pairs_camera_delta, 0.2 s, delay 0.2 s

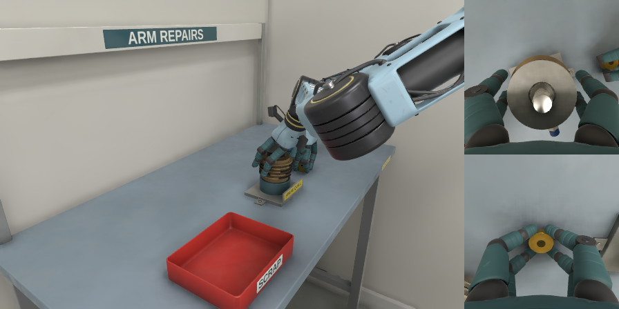R 221 38 1044, 1 93 37, -52 32 -79, 10, tips 19 -13 129, 19 12 130, -19 14 130, -19 -14 130. L 118 21 888, -25 70 67, 81 -23 55, 97, tips 19 57 131, 19 -57 131, -19 -57 131, -19 57 131. Base. Camera 438, -1 -93 -37

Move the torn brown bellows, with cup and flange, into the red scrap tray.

R: position x=+0 y=+1 z=+1 rotation rx=-0.1 ry=+0.0 rz=-0.2 grip=+31 thumb thumb_x=-1 thumb_y=-26 thumb_z=+4 index index_x=+0 index_y=+25 index_z=+3 middle middle_x=+0 middle_y=+24 middle_z=+3 ring ring_x=+0 ring_y=-23 ring_z=+3 | L: position x=-1 y=+0 z=+0 grip=-24 thumb thumb_x=+0 thumb_y=-12 thumb_z=+0 index index_x=+0 index_y=+12 index_z=+0 middle middle_x=+0 middle_y=+12 middle_z=+0 ring ring_x=+0 ring_y=-12 ring_z=+0 | base forward=+0 left=+0 turn_left=+0.0
